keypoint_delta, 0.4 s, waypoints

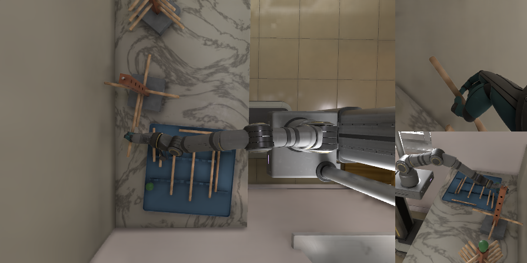R -253 964 -43, -61 75 25, -76 -64 7, 1, tips 15 28 91, 15 47 92, 5 37 53. Base. Camera 1106, 3 100 -3, 100 -3 0

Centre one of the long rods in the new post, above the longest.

R520500580497497500503503500t502518489i504483488m500500500 B500500500
